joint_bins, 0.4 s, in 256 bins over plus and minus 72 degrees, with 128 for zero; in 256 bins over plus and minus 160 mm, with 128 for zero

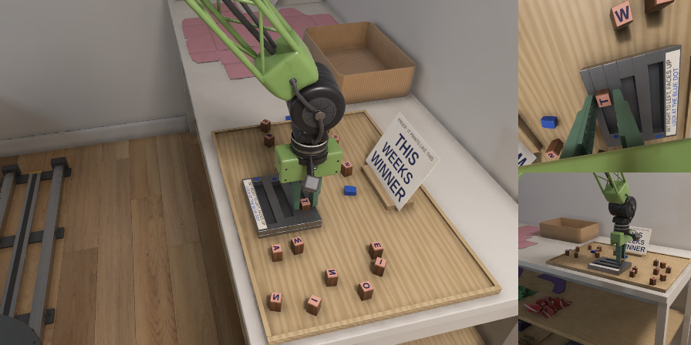R joints 4 47 95 0 38 83, 915 -52 30, 0 0 -100, -100 -6 0, 25. Torso joints 607. Camera 725 -653 651, 13 75 -65, 98 -17 -1

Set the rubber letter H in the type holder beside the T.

125 127 123 128 134 135 69 128
